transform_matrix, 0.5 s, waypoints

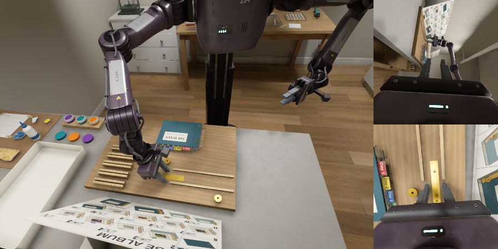R 587 -310 39, 7 34 -94, 98 -20 0, 33. L 337 195 132, 48 -88 0, 0 0 100, 24. Base. Camera 922 -192 663, -68 -3 -73, 4 100 -8
right matrix: 0.193 0.979 0.067 0.587 0.919 -0.204 0.336 -0.310 0.343 -0.003 -0.939 0.039; gripper: 0.033
left matrix: 0.875 -0.002 0.484 0.337 0.484 -0.001 -0.875 0.195 0.002 1.000 0.000 0.132; gripper: 0.024
base: 0.000 0.000 0.000

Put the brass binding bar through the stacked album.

right matrix: 0.192 0.979 0.070 0.587 0.919 -0.204 0.337 -0.310 0.344 -0.001 -0.939 0.035
left matrix: 0.875 -0.002 0.484 0.337 0.484 0.000 -0.875 0.196 0.002 1.000 0.001 0.132; gripper: 0.023
